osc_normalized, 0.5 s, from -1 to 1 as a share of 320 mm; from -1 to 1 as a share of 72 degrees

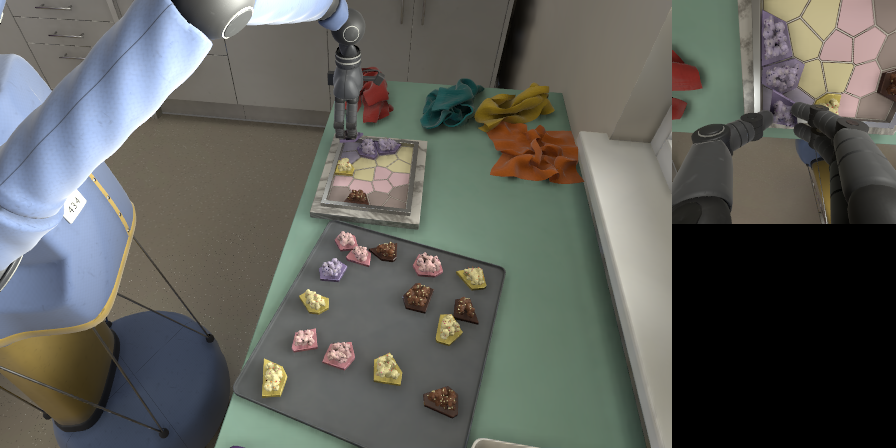R 731 269 99, -1 -1 -100, -25 -97 1, 25, tips 0 -25 176, 15 19 178, -15 25 178. Base. Camera 635 -766 835, 3 69 -73, 100 -8 -3

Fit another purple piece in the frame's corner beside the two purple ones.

[0.007, 0.048, -0.069, -0.002, 0.005, 0.056, 0.87, 0.000, 0.000, 0.000, 0.000, 0.000, 0.000, 0.000, 0.000, 0.000, 0.000, 0.000, 0.000]
